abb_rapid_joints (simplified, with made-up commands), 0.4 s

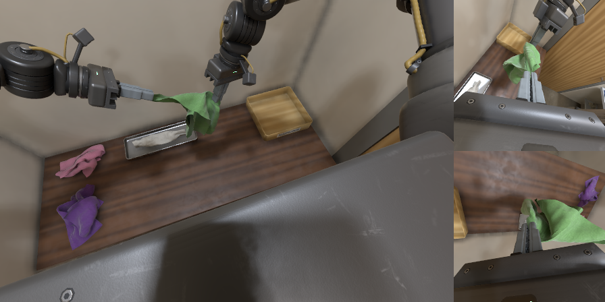R joints 107 30 -117 108 -49 13 -32, 509 -135 368, -1 34 -94, -36 88 32, 3. L joints 108 36 -123 112 -9 17 -78, 503 44 450, -1 -82 -57, -95 -17 25, 2. Torso joints 944. Base. Camera 110 -22 820, 43 -16 -89, -34 -94 0
T_ROB_R: MoveAbsJ [107.1,30.3,-116.8,108.1,-49.0,13.4,-31.7], v10, fine, tool0;
T_ROB_R: g_MoveTo 3.0;
T_ROB_L: MoveAbsJ [107.8,36.0,-123.1,111.8,-9.1,17.5,-77.9], v10, fine, tool0;
T_ROB_L: g_MoveTo 1.8;
Set_torso [944.1];
Set_base [0.0,0.0,0.0];

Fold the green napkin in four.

T_ROB_R: MoveAbsJ [100.6,31.3,-113.9,108.5,-45.3,8.6,-18.6], v100, fine, tool0;
T_ROB_R: g_MoveTo 3.1;
T_ROB_L: MoveAbsJ [112.6,35.2,-124.7,113.3,-12.1,18.2,-91.0], v50, fine, tool0;
T_ROB_L: g_MoveTo 2.9;
Set_torso [945.0];
Set_base [0.1,0.0,0.0];
